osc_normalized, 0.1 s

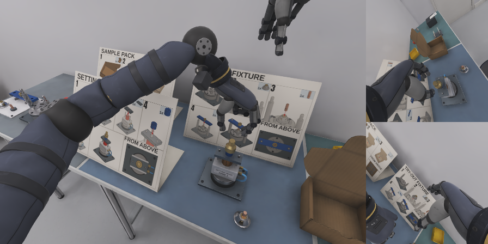R 586 -172 411, 0 0 -100, 100 0 0, 96, tips 15 -12 123, 21 106 124, 4 106 125, -13 107 122, -28 104 102. L 488 -106 224, 0 0 -100, 13 99 0, 39, tips 15 -20 124, 23 -74 125, 7 -74 125, -10 -40 66, -22 -39 60. Base. Camera 135 5 532, 77 5 -64, 6 -100 0

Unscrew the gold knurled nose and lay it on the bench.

[0.000, 0.000, 0.000, 0.000, 0.000, 0.000, -1.00, 0.000, 0.000, 0.000, 0.000, 0.000, 0.000, 0.000, 0.000, 0.000, 0.000, 0.000, 0.000, 0.000, 0.000, 0.000, 0.000, -0.006, -0.027, 0.002, 0.002, -0.009, 0.18, 0.000, 0.000, 0.000, 0.000, 0.000, 0.000, 0.000, 0.000, 0.000, 0.000, 0.000, 0.000, 0.000, 0.000, 0.000, 0.000, 0.000, 0.000]
